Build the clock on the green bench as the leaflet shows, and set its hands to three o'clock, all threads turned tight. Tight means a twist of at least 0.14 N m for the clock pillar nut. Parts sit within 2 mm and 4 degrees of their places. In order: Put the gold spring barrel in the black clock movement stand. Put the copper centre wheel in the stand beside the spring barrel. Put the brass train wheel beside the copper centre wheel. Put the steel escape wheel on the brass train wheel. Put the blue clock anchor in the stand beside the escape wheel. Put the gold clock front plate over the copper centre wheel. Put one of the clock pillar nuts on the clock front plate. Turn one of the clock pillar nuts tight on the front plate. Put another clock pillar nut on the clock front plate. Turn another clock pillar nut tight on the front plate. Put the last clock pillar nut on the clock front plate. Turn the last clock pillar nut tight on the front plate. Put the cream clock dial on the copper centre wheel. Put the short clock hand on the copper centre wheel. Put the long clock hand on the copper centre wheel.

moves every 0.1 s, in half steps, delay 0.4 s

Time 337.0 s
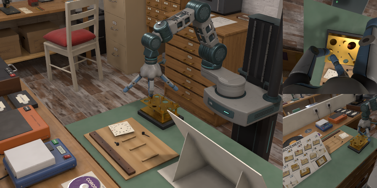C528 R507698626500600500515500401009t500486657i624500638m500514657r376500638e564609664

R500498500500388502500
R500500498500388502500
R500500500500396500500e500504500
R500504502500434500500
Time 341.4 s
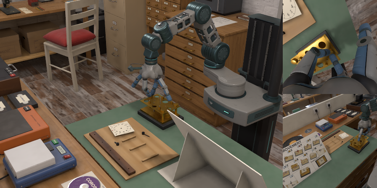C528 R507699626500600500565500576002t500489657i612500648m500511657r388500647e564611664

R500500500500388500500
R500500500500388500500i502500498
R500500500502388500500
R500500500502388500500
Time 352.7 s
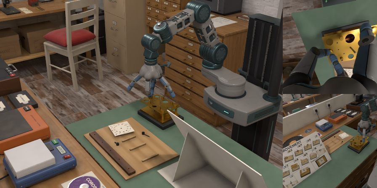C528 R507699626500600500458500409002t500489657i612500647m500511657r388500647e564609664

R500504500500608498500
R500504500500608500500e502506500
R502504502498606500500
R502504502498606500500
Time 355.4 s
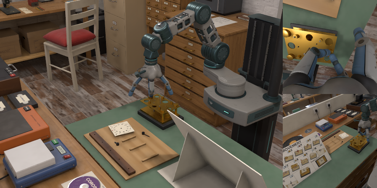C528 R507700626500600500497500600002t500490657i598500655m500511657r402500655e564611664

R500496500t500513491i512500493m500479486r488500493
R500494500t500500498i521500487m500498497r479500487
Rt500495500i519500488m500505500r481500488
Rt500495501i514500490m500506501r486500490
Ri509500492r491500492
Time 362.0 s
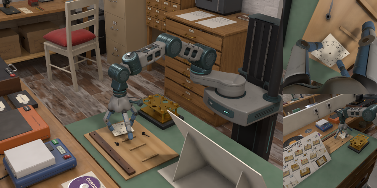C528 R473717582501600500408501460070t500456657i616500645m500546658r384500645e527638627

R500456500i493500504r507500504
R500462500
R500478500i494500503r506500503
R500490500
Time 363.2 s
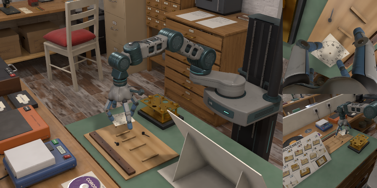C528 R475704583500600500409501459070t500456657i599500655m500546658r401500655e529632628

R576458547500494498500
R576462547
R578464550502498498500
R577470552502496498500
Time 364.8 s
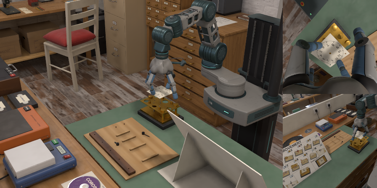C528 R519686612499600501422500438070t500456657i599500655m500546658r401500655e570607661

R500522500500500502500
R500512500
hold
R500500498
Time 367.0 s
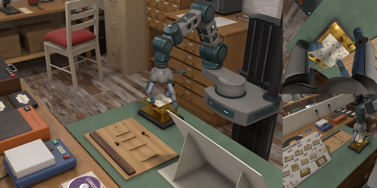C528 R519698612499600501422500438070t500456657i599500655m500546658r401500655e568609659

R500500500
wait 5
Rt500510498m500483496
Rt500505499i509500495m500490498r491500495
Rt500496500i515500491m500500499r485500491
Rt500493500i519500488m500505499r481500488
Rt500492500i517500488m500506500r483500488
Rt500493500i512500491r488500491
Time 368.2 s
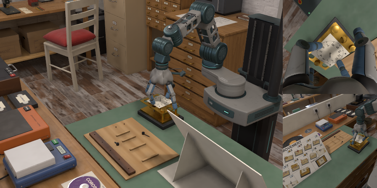C528 R519699612499600501422500438070t500457657i599500655m500546658r401500655e568609659

Rt500498500i507500494r493500494
Rm500501500
hold
hold
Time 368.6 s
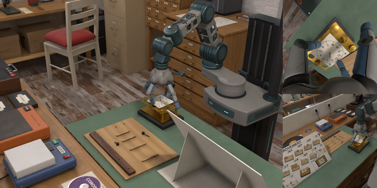C528 R519699612499600501422500438079t500451657i617500644m500549657r383500644e568609659

R500484500
R500466500
R500454500
R500452500
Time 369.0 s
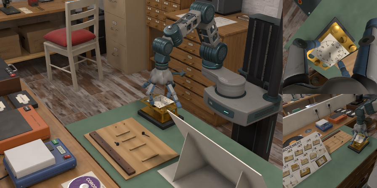C528 R519699612499600501422500438084t500448657i624500638m500551657r376500639e568609659

R500458500
R500470500
R500484498
hold
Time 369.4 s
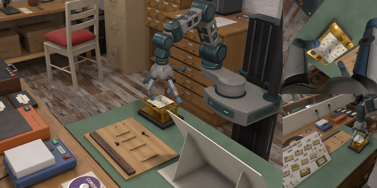C528 R519692612499600501422499438084t500448657i624500638m500551657r376500638e569608660

R500500500
hold
hold
Rt500498501m500502501
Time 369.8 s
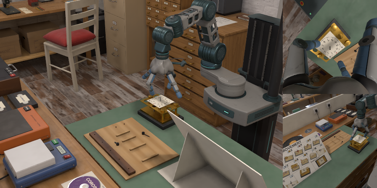C528 R519686612499600501422499438084t500448657i624500638m500551657r376500638e570607661

Rt500488503m500512503
Rt500473503m500527503
Rt500465500m500534500
Rm500530497
Rt500485497m500519497
Rt500494498m500509498
hold
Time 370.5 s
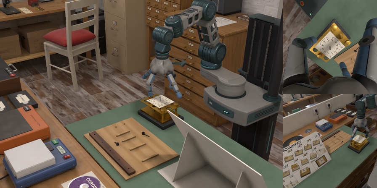C528 R519686612499600501422500438121t500428661i624500638m500569661r376500638e570607661

hold
R486504483500516498500t500512500m500489500
R471510463500536498500
R453516443500554498500t500511499m500490499
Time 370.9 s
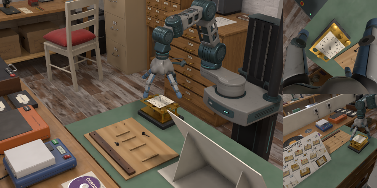C528 R519687612499600501422500438160t500407658i624500638m500593658r376500638e570607661

R446518435500564500500t500510499m500490499
R439516428500570500500t500512500m500490500
R437512426498572500500t500513500m500489500e434542435
R435506423498572500500t500513500m500488500e434546435
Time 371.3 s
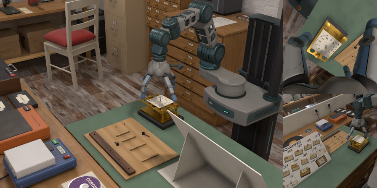C528 R515688607500600501412501452146t500418658i624500638m500583658r376500638e566608658

R435506425500572500500t500512500m500489500
R435516425500572500500t500512500m500489500
R437530426500572500500t500512500m500489500
R441538428500572500500t500512500m500489500
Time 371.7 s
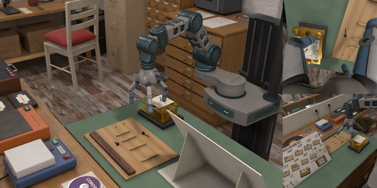C528 R502691592502600501400502501120t500433657i624500638m500572658r376500638e552615645

R441544428500570502500t500512491m500488500
R443548428500570502500t500512481m500488498
R442548432500570502500t500513473m500488489
R446546437502568502500t500511479m500488480
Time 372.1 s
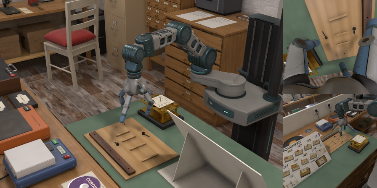C528 R489695577504600501414502552091t500448657i624500638m500558658r376500638e538624630

R451540441502560502500t500510489m500487473
R464530454500544502500t500510496m500489479
R475520471500530502500t500506499m500489488
R487508487t500505500m500490496
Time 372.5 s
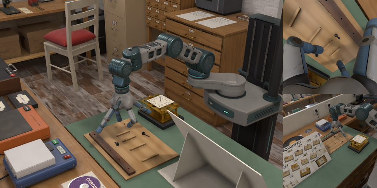C528 R477705562504600501451501587059t500466634i624500638m500543652r376500638e527633614

R495502493500504502500t500503500m500494498
Rm500494499
Rm500498498
Rt500502498i498500502m500496497r502500502
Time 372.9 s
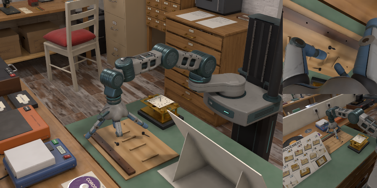C528 R470710554504600501478500598034t500476627i624500638m500529628r376500638e521641602

R500510502t500501500i500500499m500499500r500500499
R502528500t500502499i498500501m500498499r502500501e500514504
R504544500t500502499i495500505m500497499r505500505e499520506
R504548498t500499501i501500499m500499501r499500499
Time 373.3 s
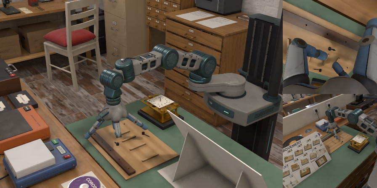C528 R470711553504600501479500598025t500479627i624500638m500523627r376500638e521642601

R502544500m500500502
R500534498m500501502
R500526500
R500520500
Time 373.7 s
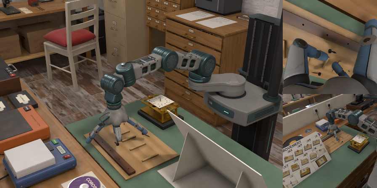C528 R470717554503600501479500598020t500481626i621500641m500520625r379500641e521644601

R500516500
hold
hold
Rt500505500m500495500
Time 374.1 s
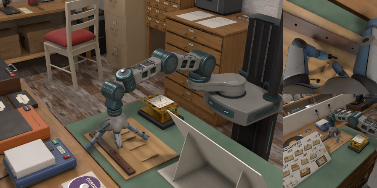C528 R470724553504600501479500598023t500479627i624500638m500521627r376500639e521647601

hold
Rt500505500m500495500
Rt500505500m500495500
Rt500505500m500495500
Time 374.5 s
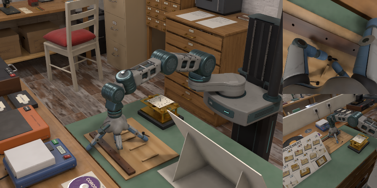C528 R470725553503600501479500598022t500479627i624500638m500521627r376500638e520648601

Rt500505500m500495500
Rt500505500m500495500
Rt500501500m500499500
Rt500501498i499500501m500498497r501500501
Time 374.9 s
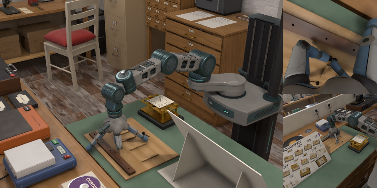C528 R470725553503600501479500598009t500486628i624500638m500514627r376500638e520648601

Rt500501497i496500504m500497496r504500504
Ri494500505r506500505
R500498500i494500506r507500506
R500494500i494500505
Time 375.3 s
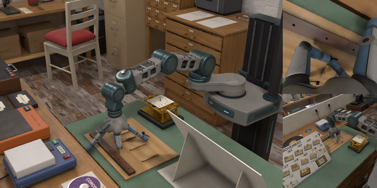C528 R470725553503600500479500598004t500489629i624500638m500512628r376500638e521648601

R500486500i493500505m500498498r507500505
R500478500
R500466500i495500503r505500504
R500456500i493500504r507500505
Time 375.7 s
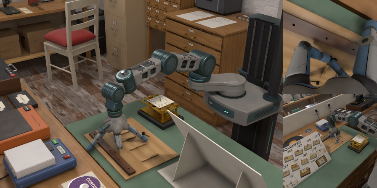C528 R470725553503600501479500598004t500489627i620500642m500512627r380500642e521648601

R500456500
R500462500i496500503r501500501
R500478500i498500502r501500500e502500504
hold
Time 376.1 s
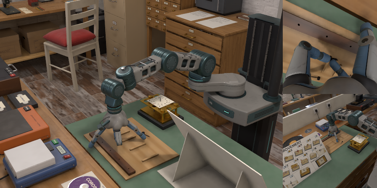C528 R470719553503600500479500598004t500489627i612500647m500512627r387500647e521646601

Rr499500499
R500500500m500497498r502500501
hold
hold
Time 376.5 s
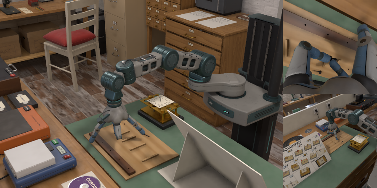C528 R470713553503600500479500598004t500489627i608500650m500512627r391500650e521643602

R512482517500502500500
R529466535
R547450557
R558450568
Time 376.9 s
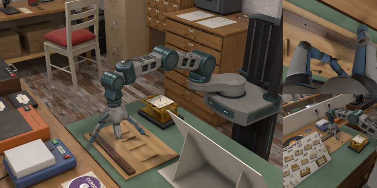C528 R470713553503600501479500598004t500489627i607500651m500512628r392500650e521643602

R565450573
R569454575
R571458577500498498500e556442582
R571462579e558452584
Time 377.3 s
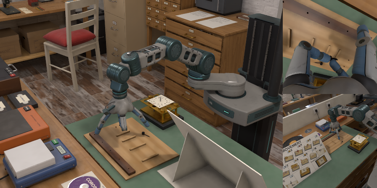C528 R477706562503600500480500598004t500489627i607500651m500512628r393500651e525635609

R569466581500496498500
R568470583500494498500
R568476585500494498500
R566480587500494498500
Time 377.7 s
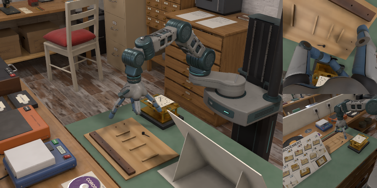C528 R491697577502600500479500598004t500489627i607500651m500512628r393500651e537621627

R564484586502492496500
R560488582502492496500
R550494565
R538498546
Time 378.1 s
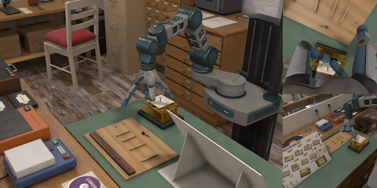C528 R505691595502600500475501597004t500489627i607500651m500512628r393500651e551611644

R520500522
hold
hold
R500500500t500501500m500497497
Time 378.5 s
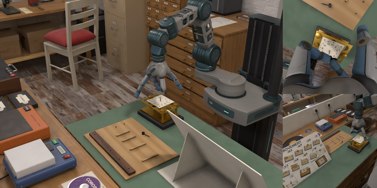C528 R517689610503600500471501596004t500489627i607500651m500512628r393500651e564605658

hold
R500510500
R498530500500502500500
R500540502
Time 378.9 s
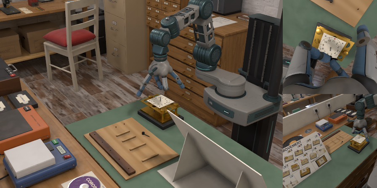C528 R519689612503600501471500596004t500489627i607500651m500512628r393500651e566604660

R500538502
R500526500
R500514500
hold
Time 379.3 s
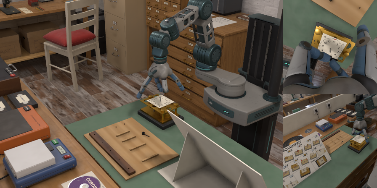C528 R519693612504600501472500596004t500488628i607500651m500511627r393500651e565605660

hold
hold
hold
R500504498
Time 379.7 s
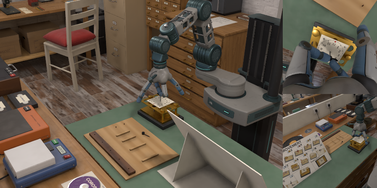C528 R519698612504600501472500596004t500488628i607500651m500511627r393500651e564605659

R498508498t500502498m500498499
R498512500
R500512500
R500510500
R500510500
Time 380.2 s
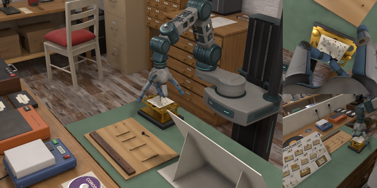C528 R519698612504600501472500596004t500488628i607500651m500511627r393500651e564605659

R500512500
R500512500
R500510500
R500510500
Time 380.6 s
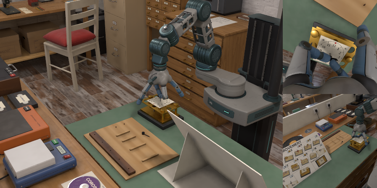C528 R519700612504600501472500596004t500489628i607500651m500511627r393500651e563606658

R500512500
R500512500
hold
hold
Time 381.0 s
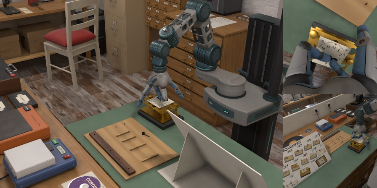C528 R519703612504600501472500596004t500489628i607500651m500511627r393500651e563606657

hold
Rt500501499m500499499
Rt500499500m500500499
Rt500498500m500502500
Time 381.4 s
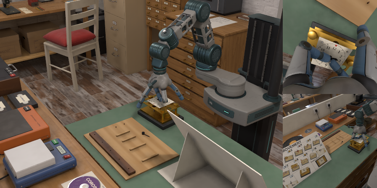C528 R519705612504600501472500596004t500489628i607500651m500511627r393500651e562607657

Rt500495500m500505500
Rt500493500i505500497m500508500r495500497
Rt500494500i511500493m500506500r489500493
Ri512500491r488500491
Ri509500493r489500492
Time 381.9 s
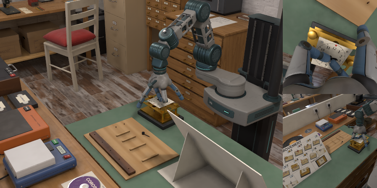C528 R519705612504600501472501596005t500488628i607500651m500512627r393500651e562607657

Ri507500494r493500494
Ri505500496
Rr497500497
Ri502500498
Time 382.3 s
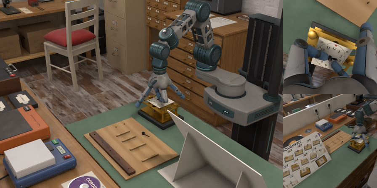C528 R519705612504600501472501596019t500481628i616500645m500519627r384500645e562607657

hold
R500496500
R500476500
R498456498500496500500
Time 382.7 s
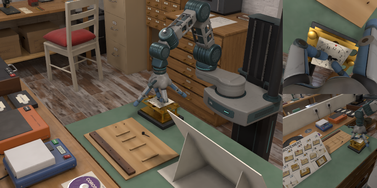C528 R519705612504600501472501596020t500480628i623500639m500519627r376500639e562607657

R493452491500480502500
R485464485500460502500t500499500m500502500e496504498
R476482476498442502500e485510485
R472496473500430500500t500499500e476512478
R475502471500422502500e476510474
